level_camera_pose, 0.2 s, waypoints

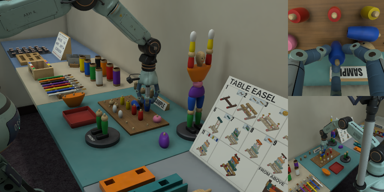R 26 536 1175, -1 100 -1, 3 1 100, 25, tips 0 -18 146, 18 10 146, -20 11 146. Base. Camera 593, 1 40 92, 100 -2 0
R506634544499600499503501600025t500500500i500500500m500500500 B500500500

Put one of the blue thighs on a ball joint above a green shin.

R506633544499600499503501600010t500508497i489494495m511494495
